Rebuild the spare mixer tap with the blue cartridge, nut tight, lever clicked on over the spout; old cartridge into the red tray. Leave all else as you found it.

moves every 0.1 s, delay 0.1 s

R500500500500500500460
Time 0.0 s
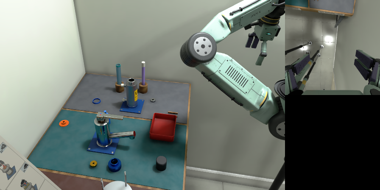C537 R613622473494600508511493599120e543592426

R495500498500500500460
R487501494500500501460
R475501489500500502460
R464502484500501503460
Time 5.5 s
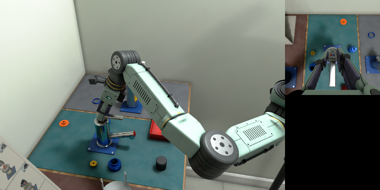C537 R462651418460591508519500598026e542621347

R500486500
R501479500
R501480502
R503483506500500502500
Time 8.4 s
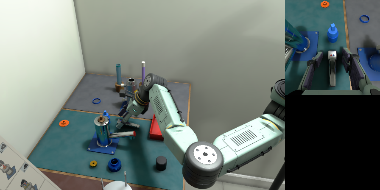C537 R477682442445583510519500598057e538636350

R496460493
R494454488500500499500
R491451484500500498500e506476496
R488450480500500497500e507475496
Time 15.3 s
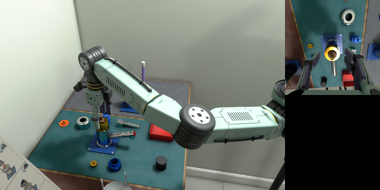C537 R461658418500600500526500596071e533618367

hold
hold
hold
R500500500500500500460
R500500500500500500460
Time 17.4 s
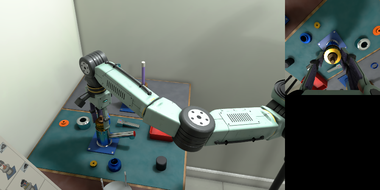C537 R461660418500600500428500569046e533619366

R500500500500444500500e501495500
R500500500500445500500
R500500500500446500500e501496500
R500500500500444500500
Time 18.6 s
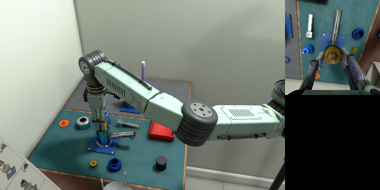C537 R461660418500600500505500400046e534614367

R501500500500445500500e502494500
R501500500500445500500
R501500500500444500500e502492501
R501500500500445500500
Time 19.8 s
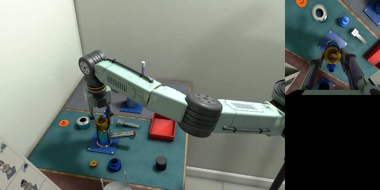C537 R461660418500600500590500544046e536607368

R500500501500501500510
R500500501500505500500
R500500500500524500500
R500500499500545500500e499505498
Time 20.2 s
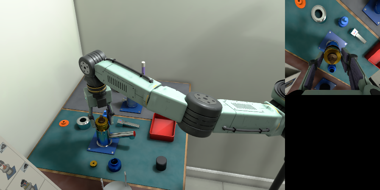C537 R461660418500600500592500539055e536607368

R500500499500556500500
R500500500500557500500
R500500500500559500500e499506498
R500501500500557500500
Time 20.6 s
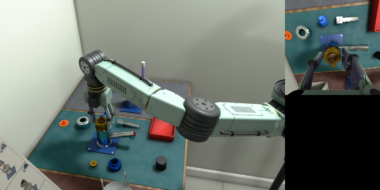C537 R461660418500600500593500462056e535610367

R500500500500558500500e499503500
R500500500500557500500
R500500500500557500500
R500500500500557500500e499506499
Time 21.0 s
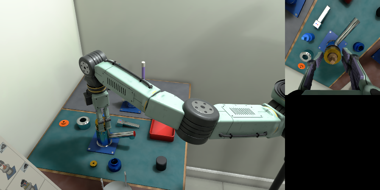C537 R461660418500600500534500406056e534612366

R500500500500558500500
R500499500500557500500e499503500
R500500500500557500500
R500501500500557500500e499503500
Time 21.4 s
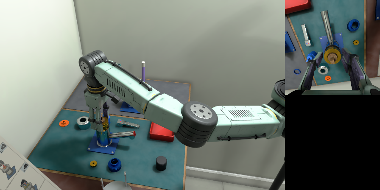C537 R461660418500600500453500412056e534615366

R500501500500558500500
R500500500500559500500
R500500500500558500500e500502500
R500500500500558501500
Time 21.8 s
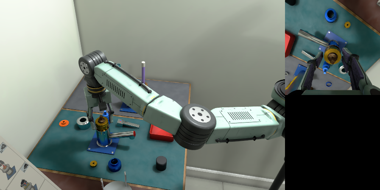C537 R461660418500600500403501476056e533617366

R500499500500557501500
R500500500500558500500e499504500
R500501500500557500500
R500500500500559500500e499502501
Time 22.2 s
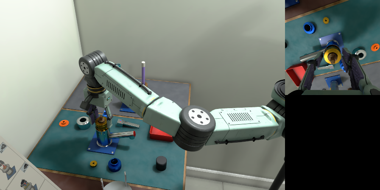C537 R461660418500600500417500555056e533618366

R500500500500558500500
R500500500499559500500e500501501
R500500500500558501500
R500500501500555500500e500502500
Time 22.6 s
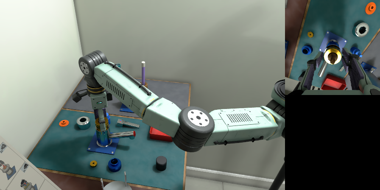C537 R461660418500600500486500599056e532619366

R500500500500534500500
hold
hold
hold
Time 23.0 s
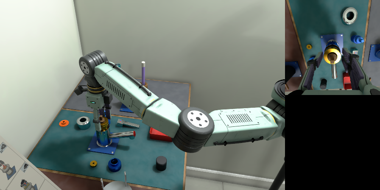C537 R461660418500600500526500596056e532620366

R500500500500500500488
R500500500500496500500
R500500500500476500500
R500500500500455500500e501496500
R500500500500445500500
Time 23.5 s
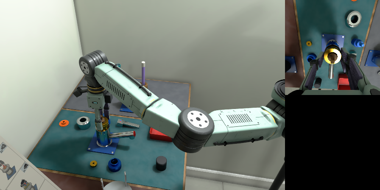C537 R461660418500600500504500600047e532620366

R500500500500443500500e501496500
R500500500500442500497
R500500500500442500500e501496500
R500500500500443500500
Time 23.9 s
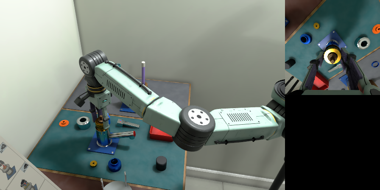C537 R461660418500600500429500571047e533619366

R500500500500442500500e501496500
R500500500500442500500
R500500500500441500500e501496500
R500500500500443500500
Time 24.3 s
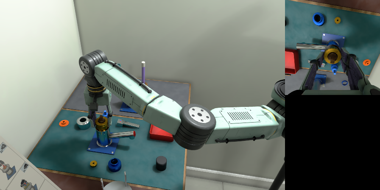C537 R461660418500600500400500495047e533617366

R500500500500442500500e502494500
R500500500500442500500
R500500500500443500500
R500500500500442500500e502494500
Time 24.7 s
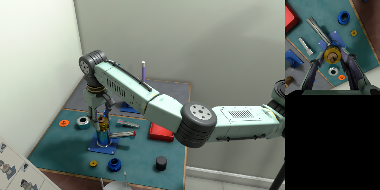C537 R461660418500600500437500422047e533615366

R501500500500443500500
R501500500500442500500
R501500500500442500500e501495500
R501500500500442500500
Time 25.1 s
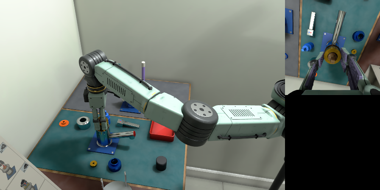C537 R461660418500600500514500401047e534614366

R501500500500442500500e502493501
R501500500501442499500
R500500500501442500500e502493501
R500500500500441500500
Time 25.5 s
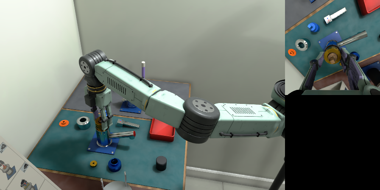C537 R461660418500600500583500444047e535611367

R500500500500442500500e502493501
R501500500500442500500
R501500500500446500500e502493501
R501500500500465500500
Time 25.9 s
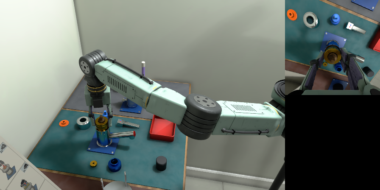C537 R461660418500600500599500514047e535609367

R501500500500486500500
hold
R500500500500500500500
R500500500500500500509
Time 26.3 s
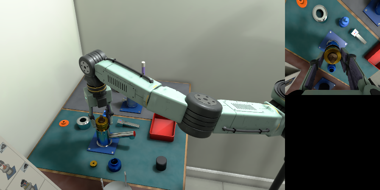C537 R461660418500600500590500544047e536607367

hold
R501500500500505500500
R500500500500524500500
R500500500500544500500e498505499
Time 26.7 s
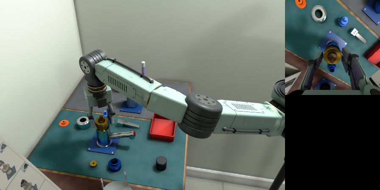C537 R461660418500600500592500538056e536607367

R500501500500555500500
R500500500500557500500e498505499
R500500500500558500500
R500500500500559500500e498505500
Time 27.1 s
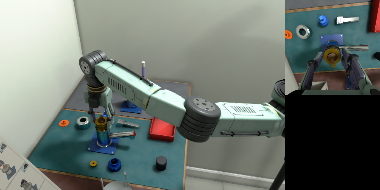C537 R461660418500600500593500463056e535610366

R500500500500558500500
R500500500500557500500e498504501
R500500500500558500500
R500500500499558500500
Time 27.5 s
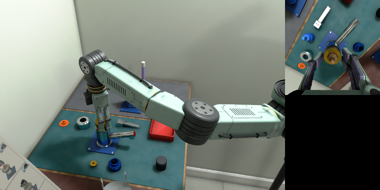C537 R461660418500600500534500406056e534612366

R500500500500557500500e499503500
R500500500500557500500
R500500499500559500500
R500501500500559500500e499504500
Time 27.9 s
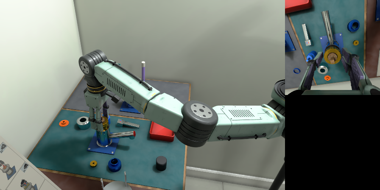C537 R461660418500600500454500411056e534614366

R500501501500558500500
R500499500500558501500
R500500500500557500500e499503500
R500500500500558500500
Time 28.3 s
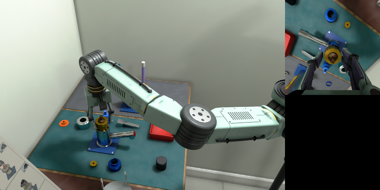C537 R461660418500600501403500476056e533617366

R500500500500557500500
R500500500500559500500e500503500
R500500500500559500500
R500500500500557501500e499501500
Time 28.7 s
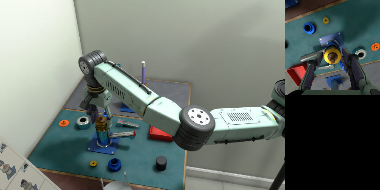C537 R461660418500600500417500556056e533618366

R500500500500557501500
R500500500500558500500e500501500
R500500500500558500500
R500500500500554500500
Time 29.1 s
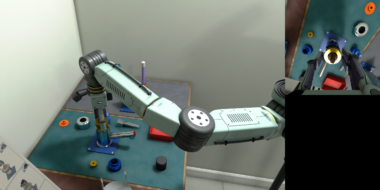C537 R461660418500600500485500599056e533619366

R500501500500535500500
hold
hold
hold
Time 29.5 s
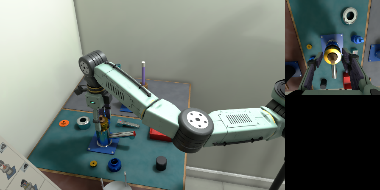C537 R461660418500600500526500596056e532621366

R500499500500500500488
R500499500500496500500e501496500
R500500500500476500500e501495500
R500500500500455500500
R500500501500445500500e501497500
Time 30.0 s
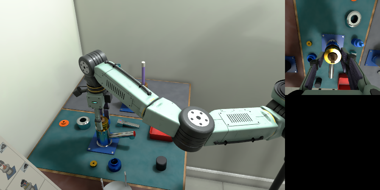C537 R461660418500600500504500600047e532619366

R500500500500442500500
R500500500500442500500
R500500500500442500500e500498500
R500500500500442500500e501494500
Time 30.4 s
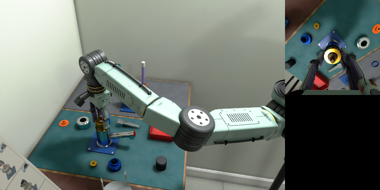C537 R461660418500600500430500571047e533619366

R500500500500441500500
R500500500500442500500e501496500
R500500500500443500500
R500500500500442500500e501495500
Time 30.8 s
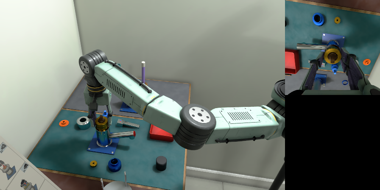C537 R461660418500600500400500495047e533617366

R500500500500442500500
R500500500500443500500e501496500
R500500500500441500500
R500500500500443500500e502494500
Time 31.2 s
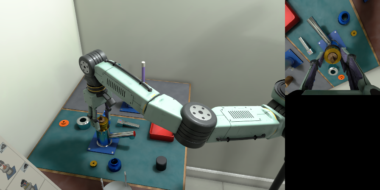C537 R461660418500600500436500423047e533616366

R500500500500442500500
R500500500500442500500e503493500
R500500500500443500500
R501500500500443500500
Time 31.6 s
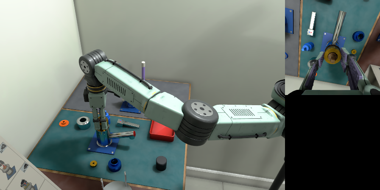C537 R461660418500600500515500401047e534613366

R501500500501442500500e502494499
R501500500501442500500
R501500500500441500500
R501500500500442500500e502493501
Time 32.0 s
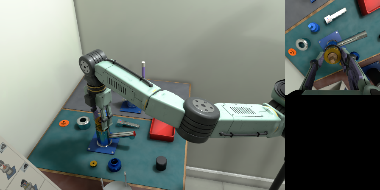C537 R461660418500600500584500445047e535611367

R501500500501443500500
R501500500501441500500e501491502
R501500500500446500500
R501500500500466499500
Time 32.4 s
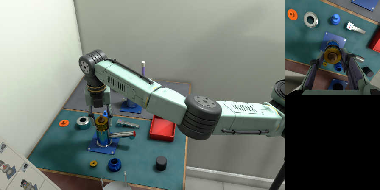C537 R461659418500600500597500525047e535608367

R500500500500487499500
hold
R501500501500500500500
hold
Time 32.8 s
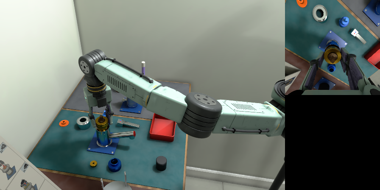C537 R461659418500600500590500544047e535608368

hold
R500500500500501500509
R500500500500505500500
R500500500500524500500
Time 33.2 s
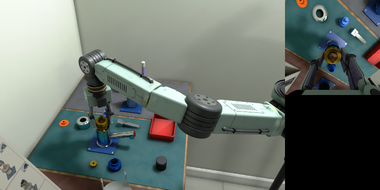C537 R461659418500600500590500544047e536608367

R500500500500544500500e499504499
R500501500500555500500
R500500500500557500500e499505499
R500500500500557500500
